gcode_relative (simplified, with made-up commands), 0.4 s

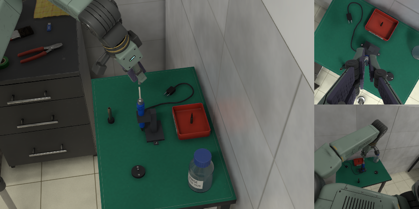R 626 116 247, 31 21 -93, 55 -83 0, 6. Camera 619 -687 1020, 4 67 -74, 100 -8 -2

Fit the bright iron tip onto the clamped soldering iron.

G91 G1 X-0.6 Y0.3 Z-5.4 A0.0 B0.0 C0.0 S0.0
